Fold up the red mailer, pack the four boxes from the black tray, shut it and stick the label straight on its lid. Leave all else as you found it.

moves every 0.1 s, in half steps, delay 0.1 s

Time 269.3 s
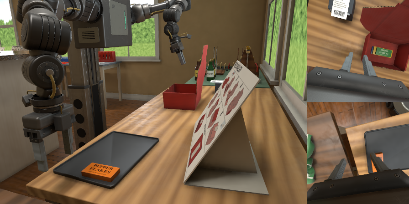C515 R443571373500600500536500593074e426480426 L546538601533594489468500405030e552443653

R536496488e585516511
R515494493e540506507
Re506500501
hold
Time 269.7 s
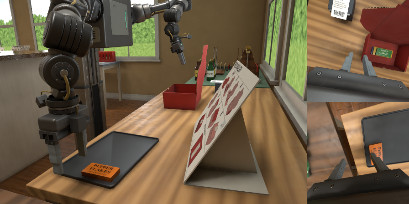C515 R449571371500600500536500593074e437482428 L547539601532594489468500405030e552443653

hold
hold
hold
R473502511
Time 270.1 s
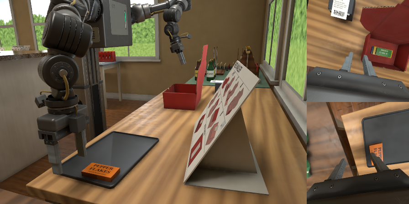C515 R449571371500600500536500593074e437482428 L546538601532594489468500405030e552443653

R449502521
R433496522
R433496524500498498500
R441496524
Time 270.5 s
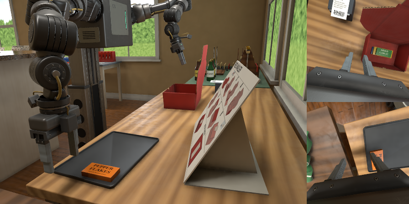C515 R439571374500600500536500593074e415477426 L546538601533594489468500405030e552443653

R467496518
R489498508502500500500
hold
hold
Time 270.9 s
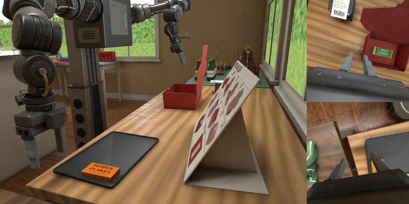C515 R433571377500600500535500594074e409474426 L546538602532594489468500405030e552443653

hold
hold
R527500491
R551500481
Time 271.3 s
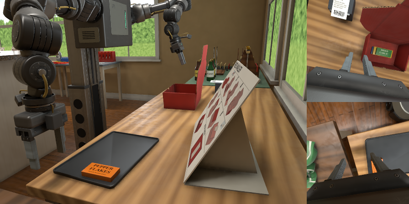C515 R433571377500600500535500594074e411475426 L546538601532594489468500405030e552443653

R565502476500502500500
R553500480e584518502
R532500488
hold
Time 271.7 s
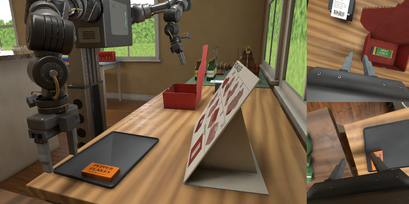C515 R445571373500600501536499593074e426480426 L547539601532594489468500405030e552443653

R498498500
hold
hold
R471502511
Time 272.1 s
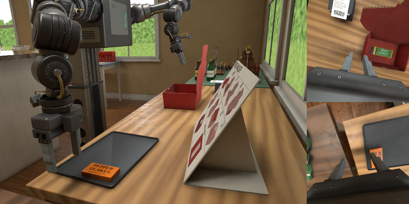C515 R445571372500600500536500593074e427480427 L546538601533594489468500405030e552443653

R441500523
R424496528
R435496524
R462498515
